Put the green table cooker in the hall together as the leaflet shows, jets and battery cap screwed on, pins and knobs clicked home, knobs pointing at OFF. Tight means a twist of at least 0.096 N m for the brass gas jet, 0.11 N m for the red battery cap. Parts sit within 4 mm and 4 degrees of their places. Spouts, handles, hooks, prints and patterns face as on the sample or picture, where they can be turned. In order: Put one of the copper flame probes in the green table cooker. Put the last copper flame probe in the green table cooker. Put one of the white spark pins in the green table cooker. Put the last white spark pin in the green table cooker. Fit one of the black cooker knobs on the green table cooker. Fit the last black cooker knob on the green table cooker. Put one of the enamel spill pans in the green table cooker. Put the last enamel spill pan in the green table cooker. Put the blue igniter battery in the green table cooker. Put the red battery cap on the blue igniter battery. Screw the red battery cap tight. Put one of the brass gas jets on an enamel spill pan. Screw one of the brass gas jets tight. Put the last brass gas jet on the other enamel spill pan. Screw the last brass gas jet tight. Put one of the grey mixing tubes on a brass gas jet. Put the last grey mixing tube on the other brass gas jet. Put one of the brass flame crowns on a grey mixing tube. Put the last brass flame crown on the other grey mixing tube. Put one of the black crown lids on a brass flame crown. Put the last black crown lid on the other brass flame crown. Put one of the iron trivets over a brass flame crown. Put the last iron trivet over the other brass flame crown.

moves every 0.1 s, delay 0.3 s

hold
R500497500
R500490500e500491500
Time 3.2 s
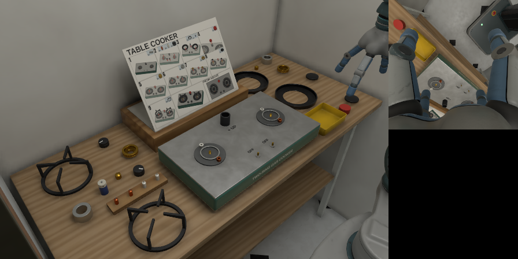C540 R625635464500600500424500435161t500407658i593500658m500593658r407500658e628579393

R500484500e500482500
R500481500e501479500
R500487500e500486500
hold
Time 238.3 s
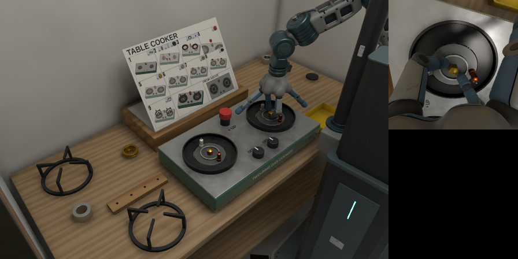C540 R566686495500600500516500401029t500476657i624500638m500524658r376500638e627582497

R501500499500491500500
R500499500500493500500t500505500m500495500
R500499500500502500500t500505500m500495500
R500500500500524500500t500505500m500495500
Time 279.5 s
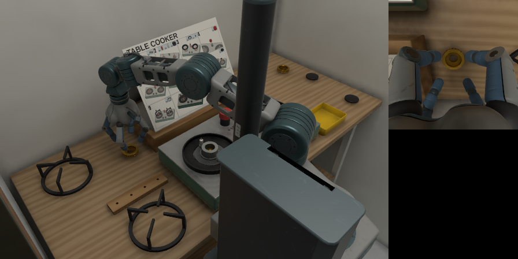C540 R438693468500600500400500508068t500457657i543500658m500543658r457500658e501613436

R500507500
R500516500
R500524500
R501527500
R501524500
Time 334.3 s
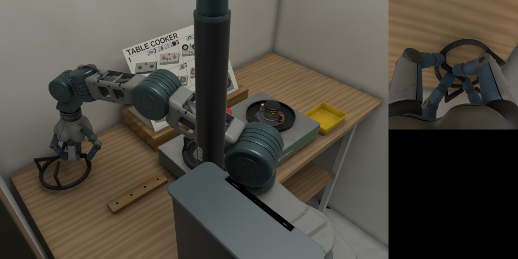C540 R402686442487599499401487490054t500464656i511500646m500537658r491500646e476613415

R543451508500502501500
R555463509499502501500e553466508
R562476510499502501500i480500485m500445458e560468506
R566488511e562472504
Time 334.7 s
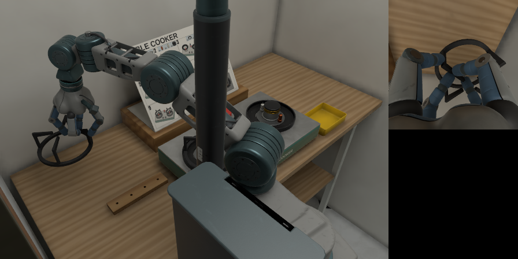C540 R411662444487599500401487493054t500464656i511500646m500537658r491500646e483601415

R567494510499502500500e562474500
R567497510
R566498511i480500487r520500485
R565499511500501501500
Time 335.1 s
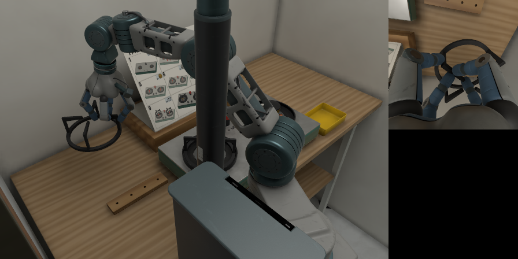C540 R433654447486599500401486495054t500464656i511500646m500537658r491500646e506588416

R565498511500502501500
R566498513500502500500
R565498514499502500500
R564498516
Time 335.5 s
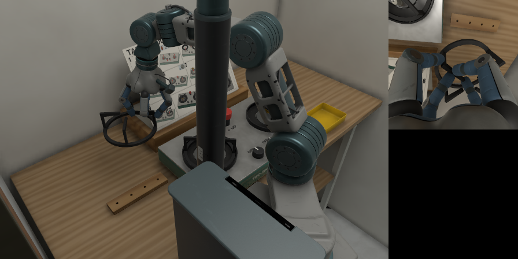C540 R463653452486599500401486497054t500464656i511500647m500537658r491500646e530580415

R564497517500502501500
R563498519
R563498521500502500500
R562498523
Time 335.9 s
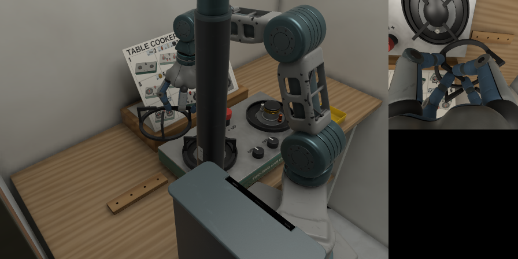C540 R490653458486599500401486500054t500464656i510500647m500537658r491500646e549575411

R561498524500502501500t500537480m500444457r520501484
R561498525500502501500
R561498526
R561498526500502500500
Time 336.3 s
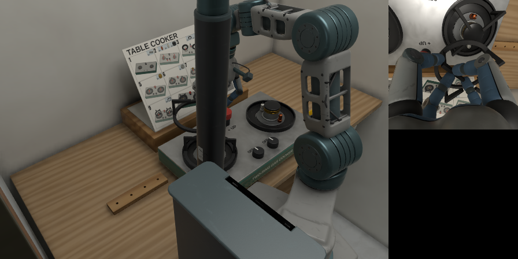C540 R516653467486599500401486502054t500464656i511500647m500537658r491500646e563574409

R561499526
R561499526500502501500
R560500526500502501500
R559501525
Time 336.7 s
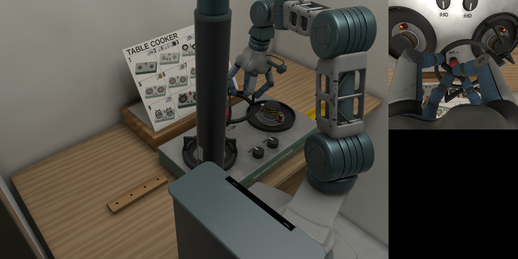C540 R542653478486599501401486505054t500464656i511500647m500537658r491500646e573575411

R557504525501502501500
R548507521
R534511514
R517509507
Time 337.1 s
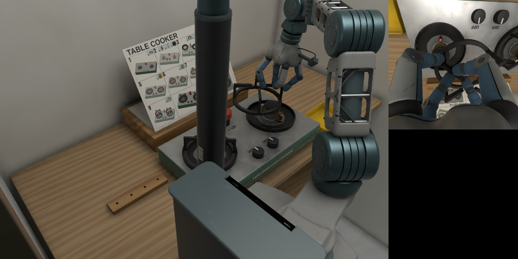C540 R567654489486599500401486506054t500464656i511500647m500537658r491500646e582579418

R506504502
hold
hold
Ri481501486m499444456r520501484
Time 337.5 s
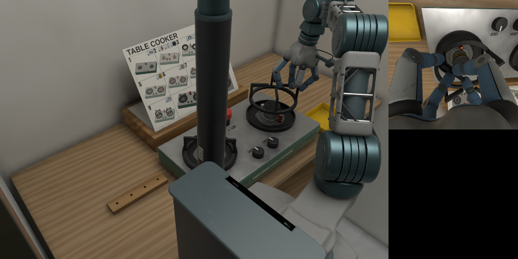C540 R579658494486599501401486508054t500464656i511500647m500537658r491500646e588583423

hold
R500505499499501501500
R501517500498501502500
R501527500
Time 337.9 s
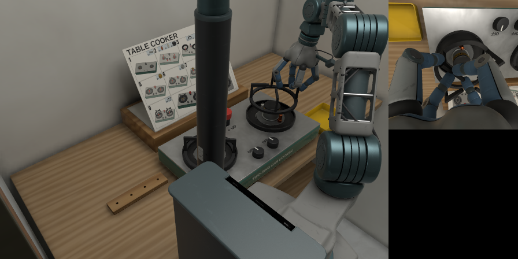C540 R579658494486599501401486508054t500464656i511500647m500537658r491500646e588583423

R501532500
R500528499
R500520499i481501487m499444455r520501484
R500512499
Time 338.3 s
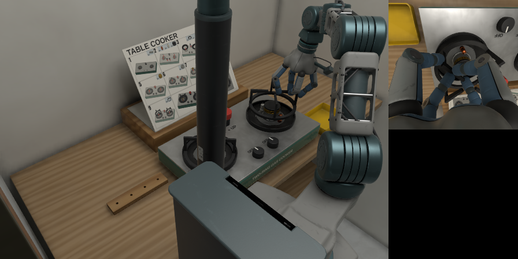C540 R579667494485599499402485509054t500464656i511500647m500537658r491500646e589585425

R500509499
R501507500
hold
Ri481501487m499445456r520501484
